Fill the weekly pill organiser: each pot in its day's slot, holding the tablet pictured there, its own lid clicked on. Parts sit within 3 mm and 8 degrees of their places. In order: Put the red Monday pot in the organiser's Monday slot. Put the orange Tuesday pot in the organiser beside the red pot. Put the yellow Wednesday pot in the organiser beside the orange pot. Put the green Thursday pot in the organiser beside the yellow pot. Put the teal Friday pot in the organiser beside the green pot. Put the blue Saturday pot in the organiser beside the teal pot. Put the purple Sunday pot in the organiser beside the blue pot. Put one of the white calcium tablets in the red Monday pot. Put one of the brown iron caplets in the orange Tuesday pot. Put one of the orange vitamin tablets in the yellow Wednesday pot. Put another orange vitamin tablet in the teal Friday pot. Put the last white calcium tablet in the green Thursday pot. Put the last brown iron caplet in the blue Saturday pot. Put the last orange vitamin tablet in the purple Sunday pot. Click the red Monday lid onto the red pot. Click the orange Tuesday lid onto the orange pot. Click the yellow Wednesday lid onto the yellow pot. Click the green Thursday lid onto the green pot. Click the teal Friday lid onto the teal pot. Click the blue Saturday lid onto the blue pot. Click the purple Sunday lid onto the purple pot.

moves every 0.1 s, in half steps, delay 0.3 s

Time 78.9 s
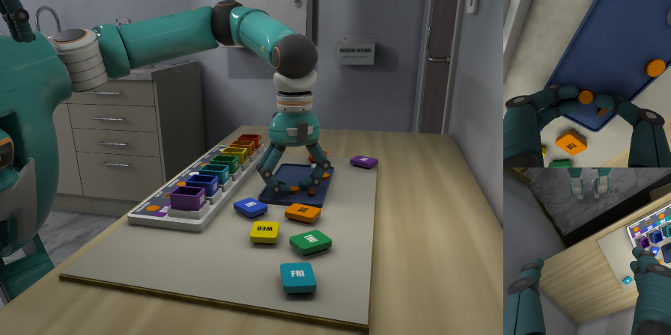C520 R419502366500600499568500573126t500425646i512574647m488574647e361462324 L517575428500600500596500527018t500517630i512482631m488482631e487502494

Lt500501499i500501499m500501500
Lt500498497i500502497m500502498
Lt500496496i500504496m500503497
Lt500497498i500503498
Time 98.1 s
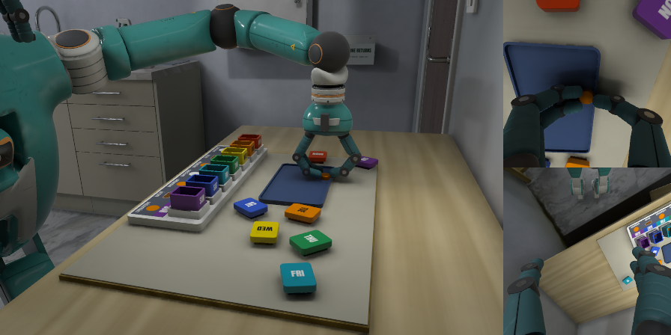C520 R419502366500600499568500573126t500425646i512574647m488574647e361462324 L533575444500600500596500471012t500516629i512486630m488487630e486504499

L490444495498506501500
L474430485498516501500
L456436472500532500500
L437458457502548499500
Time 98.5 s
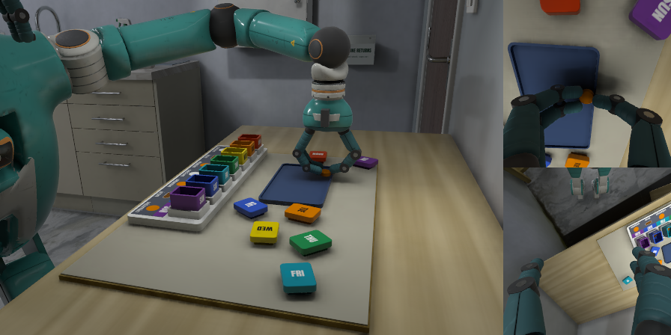C520 R419502366500600499568500573126t500425646i512574647m488574647e361462324 L533572444500600500596500471012t500515629i512486630m488487631e485504499

L423480446502558499500
L418494443500562500500
L418498443500562500500
L419500445501562502500e510500478
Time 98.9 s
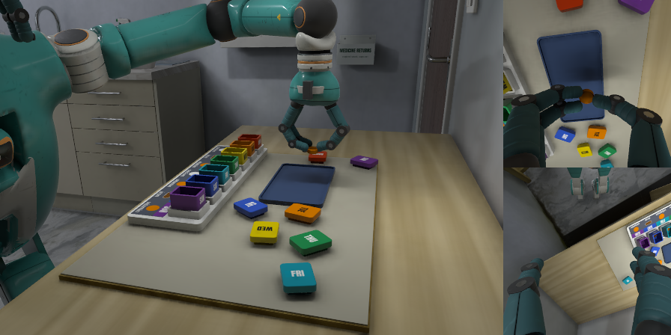C520 R419502366500600499568500573126t500425646i512574647m488574647e361462324 L525559438501600500587499451012t500515629i512486630m488487631e484500500

L418500443501562502500e512496471
L418500443500562500500e515502466
L416500444500562500500
L417502446501562502500
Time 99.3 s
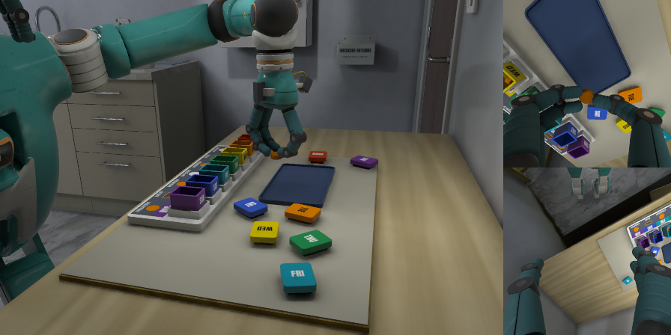C520 R419502366500600499568500573126t500425646i512574647m488574647e361462324 L507559426501600500556500417012t500515629i512486630m488487631e486501497

L418502443501562502500
L420506443500562500500
L431512452500552500500
L453520468500536500500
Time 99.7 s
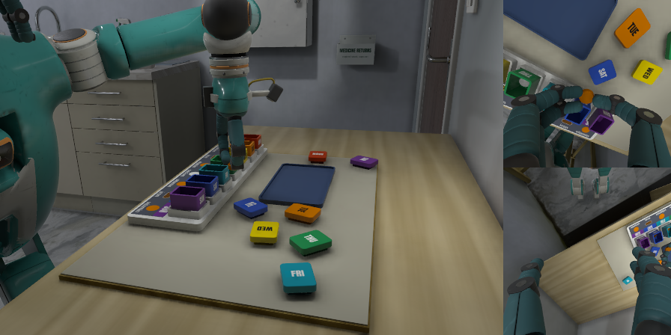C520 R419502366500600499568500573126t500425646i512574647m488574647e361462324 L489559414501600500513500401012t500515629i512486630m488487631e489502488

L474518483499520502500
L490510495
hold
hold
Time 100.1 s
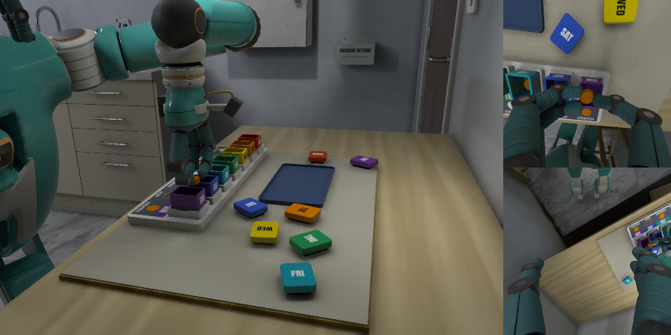C520 R419502366500600499568500573126t500425646i512574647m488574647e361462324 L474561404501600500475501403012t500515629i512486630m488487631e493505475

L500502500t500497498i500503499
L499502502t500499500i500501500m500501500
Lt500501500i500499500m500499500
L500498500t500502500i500497500m500497500
